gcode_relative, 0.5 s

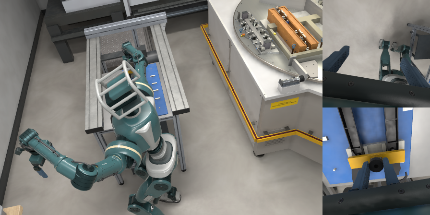R 254 -784 89, -1 1 -100, 93 36 0, 29. L 366 317 447, 0 0 -100, 0 -100 0, 110. Base. Camera -399 961 1560, 18 -66 -73, -98 -12 -14

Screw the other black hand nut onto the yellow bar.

T1 G91 G1 X0.0 Y0.1 Z-5.6 A0.0 B0.0 C-6.3 S18.3
